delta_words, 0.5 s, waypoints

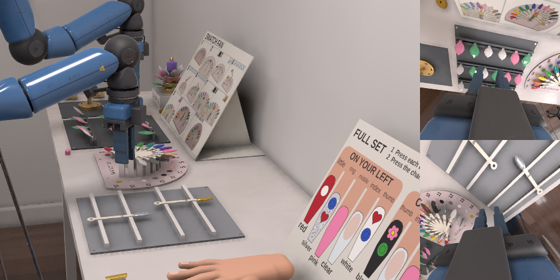R -176 494 1422, 0 100 1, -34 1 -94, 20. L -214 459 1962, 1 100 0, 27 -1 -96, 31. Base. Camera 594, 0 31 95, 100 -1 0

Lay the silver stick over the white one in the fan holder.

R left 5 down 43 near 123 ccw 35 L right 0 B500500500
